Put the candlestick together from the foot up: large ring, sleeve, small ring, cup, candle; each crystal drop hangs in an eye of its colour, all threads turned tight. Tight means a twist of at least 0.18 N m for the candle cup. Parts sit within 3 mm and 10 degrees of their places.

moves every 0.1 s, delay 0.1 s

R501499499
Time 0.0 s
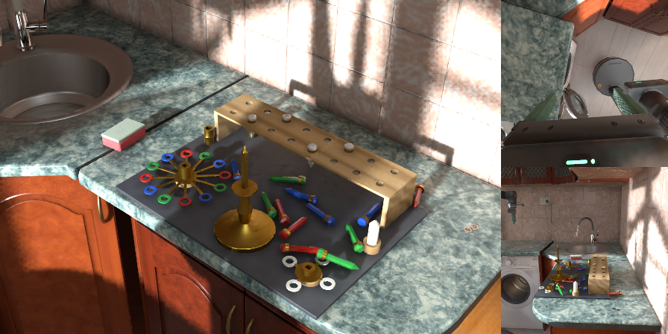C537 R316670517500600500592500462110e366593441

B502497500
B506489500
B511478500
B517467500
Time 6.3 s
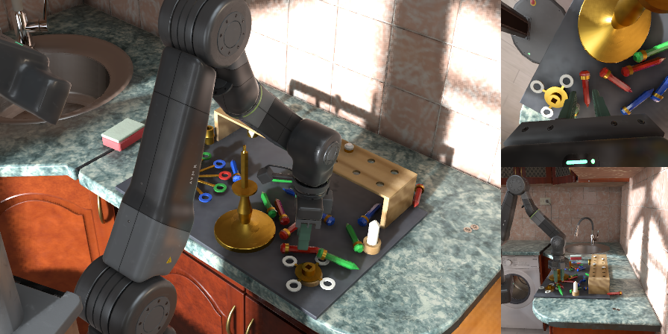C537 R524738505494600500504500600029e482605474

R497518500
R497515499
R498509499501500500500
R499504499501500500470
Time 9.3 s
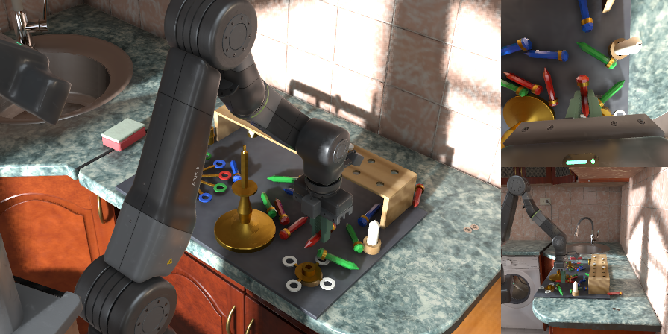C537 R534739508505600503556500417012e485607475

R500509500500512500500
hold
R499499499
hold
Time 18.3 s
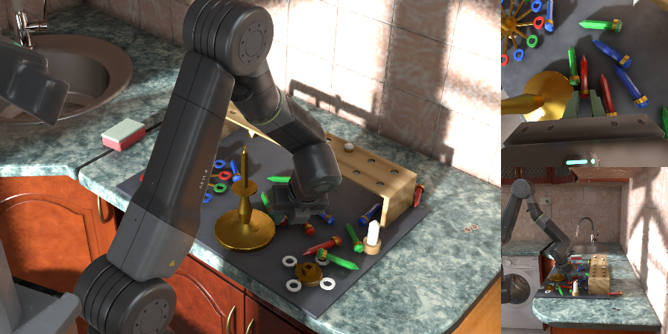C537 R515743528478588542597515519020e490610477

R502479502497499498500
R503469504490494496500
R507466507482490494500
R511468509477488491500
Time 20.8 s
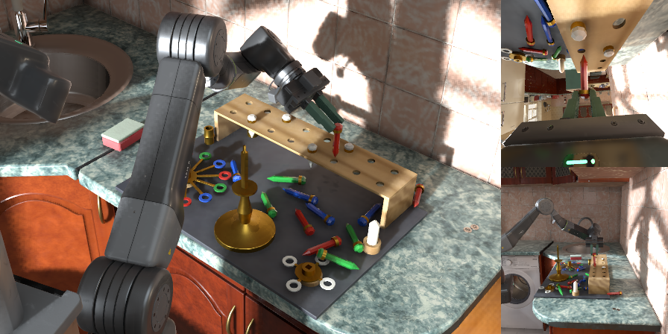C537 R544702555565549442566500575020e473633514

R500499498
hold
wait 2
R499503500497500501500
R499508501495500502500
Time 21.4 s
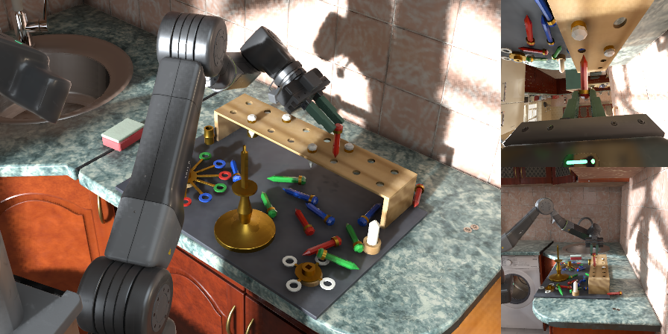C537 R544702555565549442566500575020e473633514

R499516501
R500521500
R500525499
R499525499
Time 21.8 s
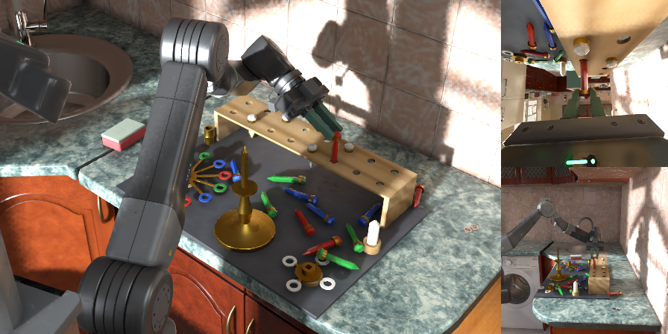C537 R544710555564547440566504575020e474638518

R499524499
R500521499
R500516498
R500510499500500500512
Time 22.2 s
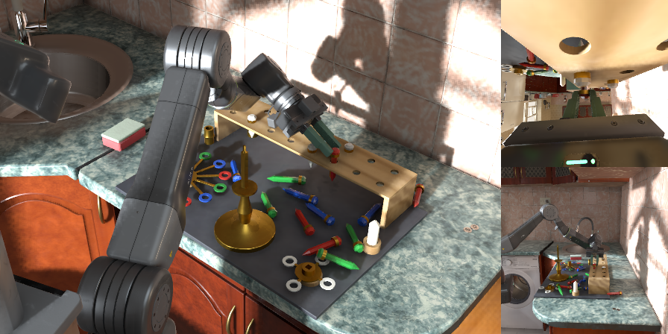C537 R544720555564547440566504575020e475643520

R499504499
hold
R500499499
hold
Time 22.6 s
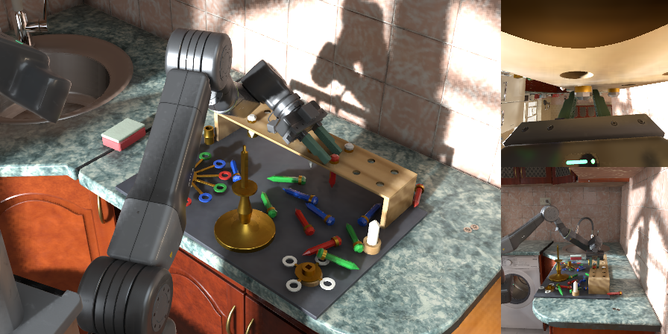C537 R543722555564547440566504575032e475644521

hold
hold
R495489503
R488481506501501501497
R475485502507507506500
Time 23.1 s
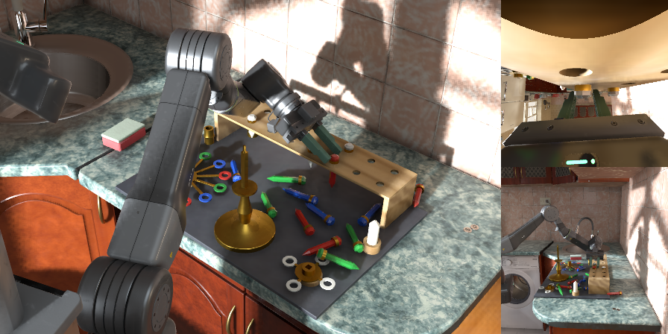C537 R542719556564548440567504575032e474642520

R465495495513513511500
R460506489517517513500
R459514486520520514500
R459518486522521513500
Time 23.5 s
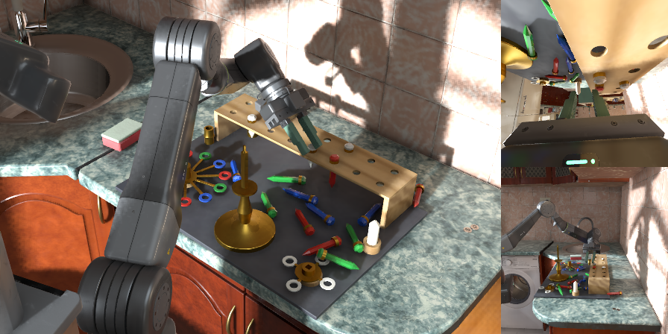C537 R527719554543568441580502561029e470632514

R460520486523521512500
R462524488524520511500
R467527489523518509500
R479526491515513505500
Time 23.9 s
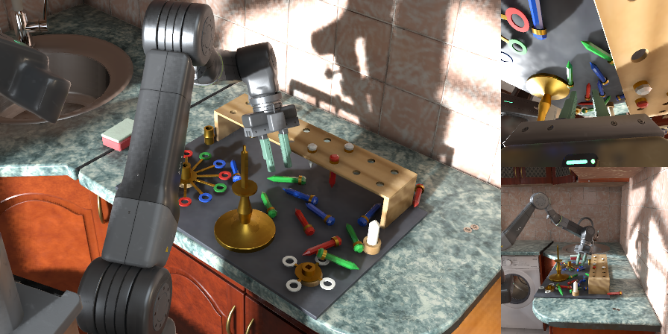C537 R510729549515591461594500534029e468621504

R490522492508507503500
R497514495
hold
R500499499500500500500
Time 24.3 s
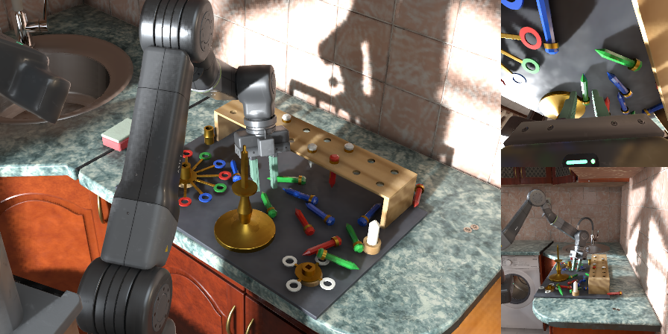C537 R506737546508595470597500525029e469620503

hold
R500501499
R500507497
R501514494
R502516494
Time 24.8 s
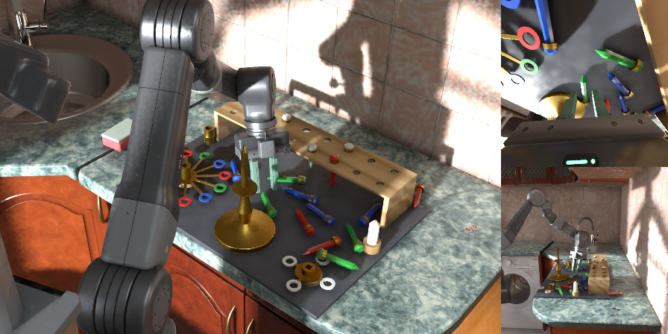C537 R506739546508595470597500525029e469621504

R502514495
R500509496
R500504497501500499471
hold
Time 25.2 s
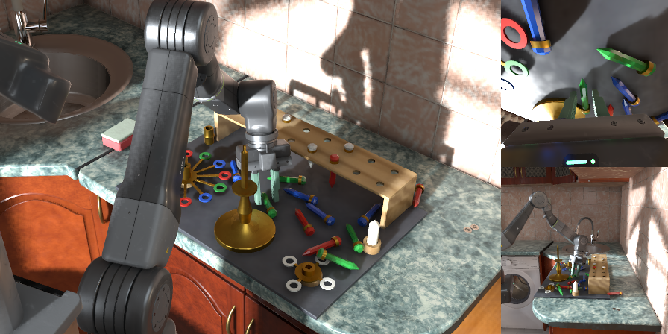C537 R507745544508595470597500525029e470623505

hold
hold
hold
hold
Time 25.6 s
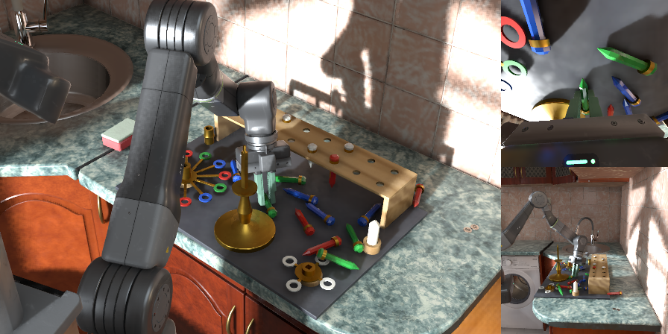C537 R507745544508595470597499525013e470623505

R500498499500501500500
R499489499500506500500
R499479499500514500500
R499480499500527501500
R499487499500540501500
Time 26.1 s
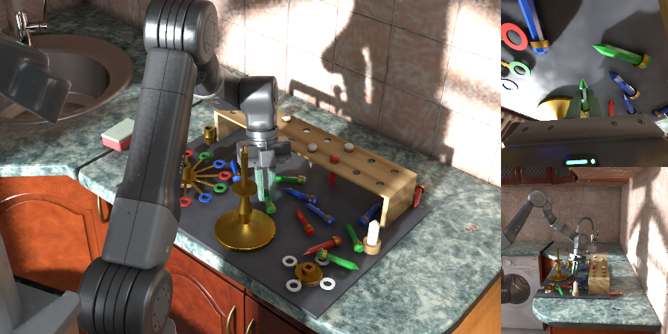C537 R507738544501595469600500503013e471621503

R499493500500545500500
R499496501500546500500
R499498501500546500500
R499499502501546500500
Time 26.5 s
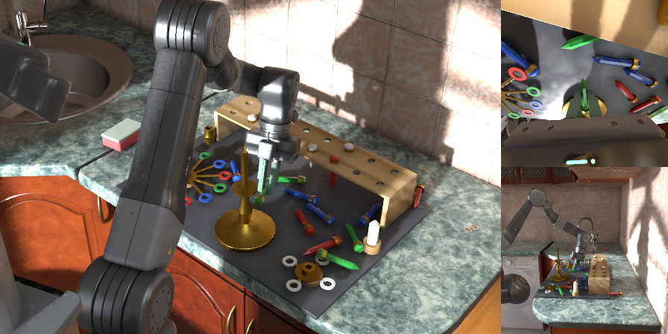C537 R506737544484595474584500445013e477621501

R499500502501546500500
R500500502500546500500
R501501503500546500500
R502501503501546500500
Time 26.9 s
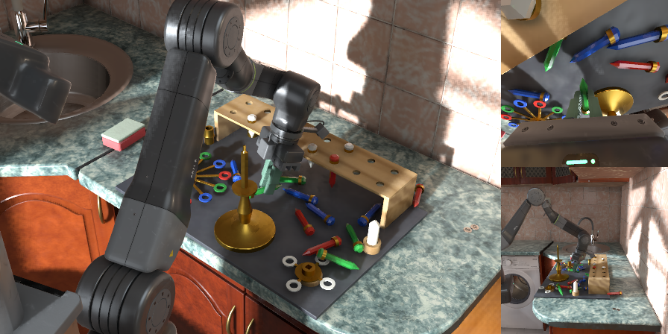C537 R506737546471595491529500404013e481618496

R502502503501546500500
R502504503500544500500
R502507502500536500500
R502509501500526500500
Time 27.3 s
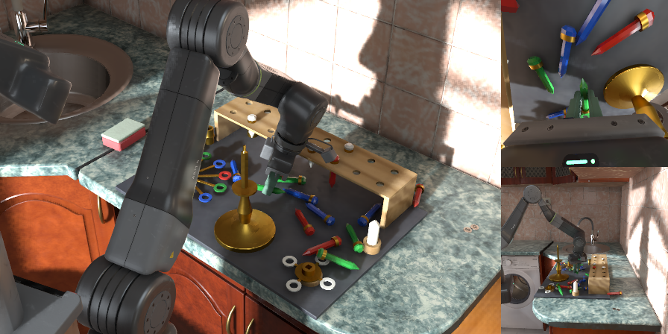C537 R508739547472595511464500407013e482615492

R501506500500514500500
R500501499500505500500
R499499499
hold
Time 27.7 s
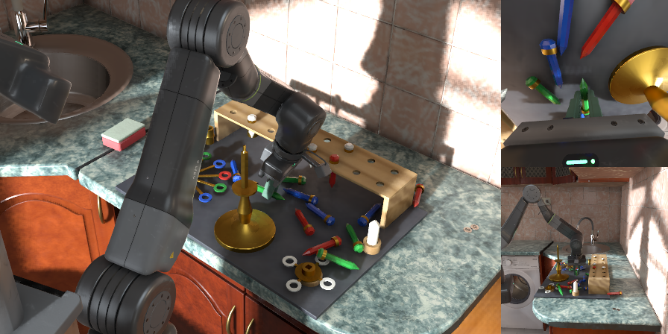C537 R508741548474595516447500415013e482615492

hold
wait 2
R499499500
hold
hold
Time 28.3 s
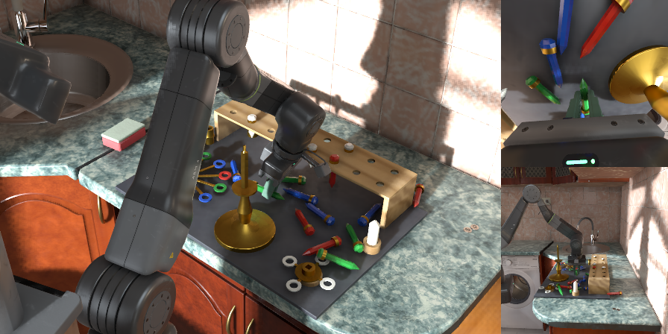C537 R508741548474595516447500415013e482615492

hold
R499502499
R499506499501499500500
R499508499
R500507500500500500511
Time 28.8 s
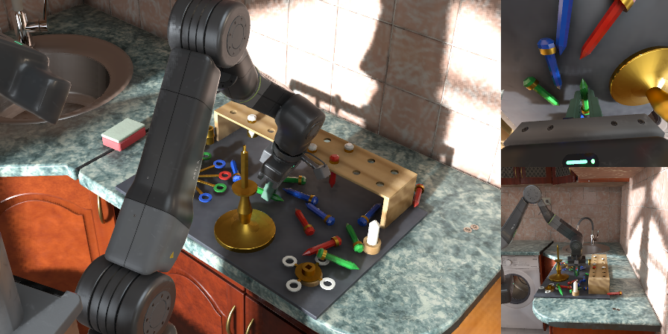C537 R508743548474595517448501415013e482616493

R499503500500500500500
hold
R499499499
hold
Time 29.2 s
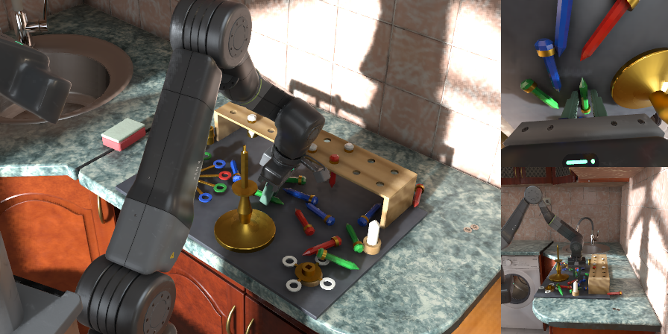C537 R508744548474595517448501415024e482617494

hold
R501488498
R500477498500499500518
R489472502499496498500
R474475507497493495500
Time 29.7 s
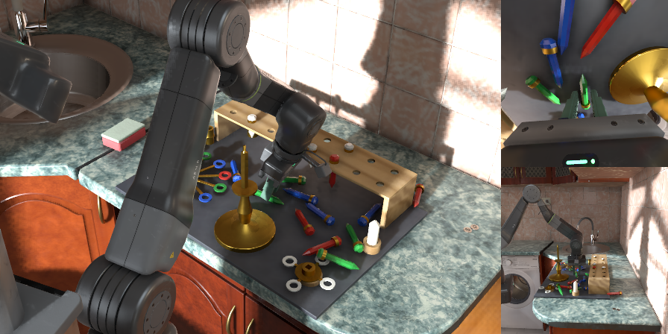C537 R508738548474595516449501414024e479613490

R462482512497491494500
R457488514497490493500
R455491515496489492500
R455490515497489492500
